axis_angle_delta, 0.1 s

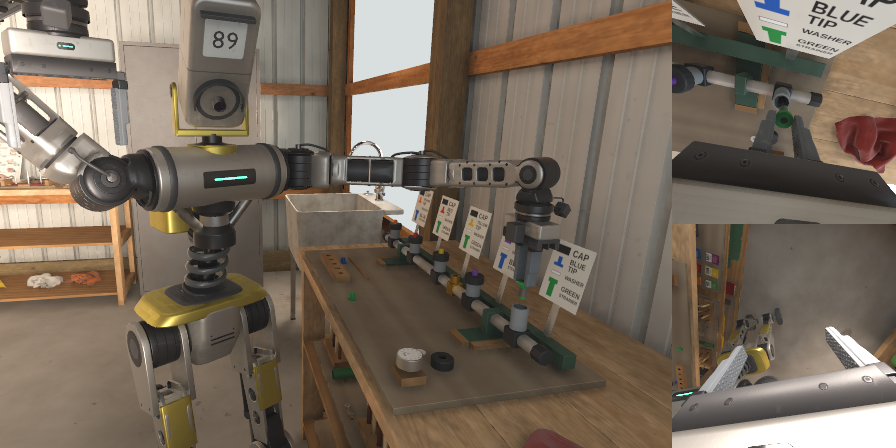R 256 -312 467, 0 0 -100, 0 -100 0, 110. L 561 394 196, 0 0 -100, 86 -51 0, 24. Base. Camera 908 -462 499, -70 67 -23, 69 73 2

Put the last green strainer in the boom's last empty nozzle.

right position: 0.0 0.0 0.0
left position: -0.3 0.4 -0.8; gripper: 2.0
base: 0.0 0.0 0.0
